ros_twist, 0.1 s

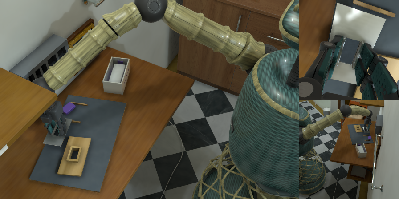R 896 10 70, 0 0 -100, -99 12 0, 34. Camera 468 756 1142, 4 -65 -76, -100 -6 0

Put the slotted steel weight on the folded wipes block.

twist: {linear: {x: -0.076, y: -0.174, z: 0.097}, angular: {x: 0.00, y: 0.00, z: 0.00}}
gripper: {position: 0.026}
